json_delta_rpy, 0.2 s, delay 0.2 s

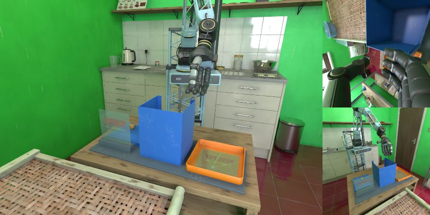R 770 24 300, 63 -19 -75, -72 22 -66, 33, tips 0 -29 176, 30 27 178, 0 27 178, -30 27 178. Camera 1532 -20 470, -94 -11 -33, -12 99 0

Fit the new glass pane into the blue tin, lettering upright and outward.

{"arm": {"position": {"x": 0.3, "y": -47.0, "z": -0.6}, "rotation": {"roll": -0.1, "pitch": 0.2, "yaw": 0.0}}}
